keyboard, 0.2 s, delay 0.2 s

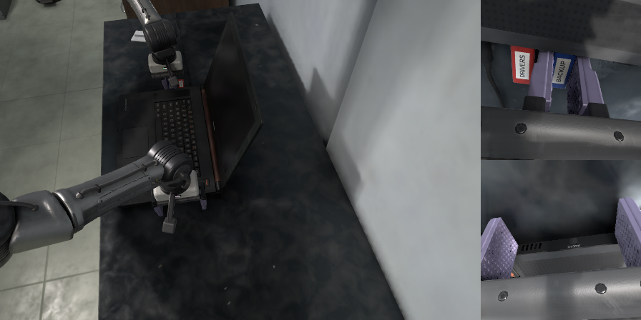R -141 733 385, 0 100 0, -99 0 -17, 94. L -219 734 810, 1 100 0, -98 1 -18, 17. Base. Camera 755, 0 82 58, 100 0 0

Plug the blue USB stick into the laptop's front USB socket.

L> z15
